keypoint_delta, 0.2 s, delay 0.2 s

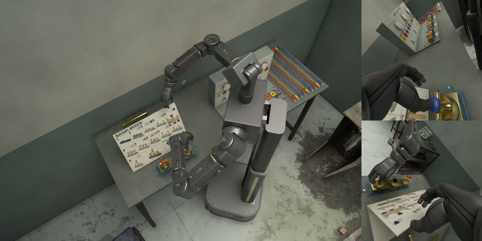R -177 1382 969, 1 100 1, -47 1 -88, 36, tips 13 15 105, 20 64 105, 5 64 105, -8 34 55, -18 33 50. L -75 1554 791, -1 100 -2, -49 -2 -87, 38, tips 13 -16 105, 20 -66 106, 6 -66 105, -9 -33 55, -18 -33 50. Base. Camera 1692, -7 85 52, 100 8 0

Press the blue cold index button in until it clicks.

R449502548505498508488501508t500499500i500498500m500500500r500500500l500500499 L497466495496501489511498521t500514500i500495500m500495500r500500500l500500500 B500500500
